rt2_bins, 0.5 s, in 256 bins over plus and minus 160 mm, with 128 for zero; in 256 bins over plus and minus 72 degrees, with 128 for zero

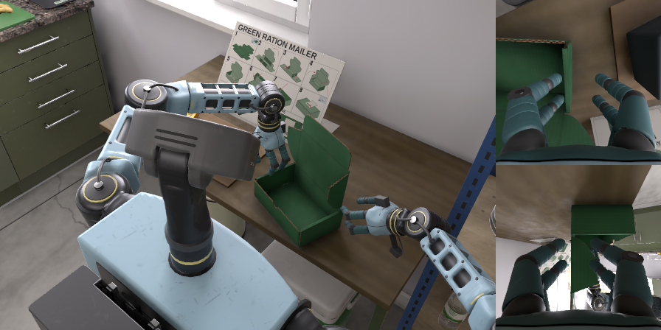R 542 -47 975, 25 78 -57, -95 32 1, 34, tips 19 -26 131, 19 25 131, -19 25 131, -19 -26 131. L 577 240 949, 6 -2 -100, 31 95 0, 46, tips 19 31 131, 19 -31 130, -19 -30 130, -19 30 131. Base. Camera -209 -310 1815, 58 46 -68, 63 -77 1

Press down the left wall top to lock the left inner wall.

0 129 128 128 128 128 128 177 128 128 128 128 128 128 128 128 128 128 128 128 128 129 128 128 128 128 146 128 129 128 128 128 128 128 128 128 128 129 128 128 128 128
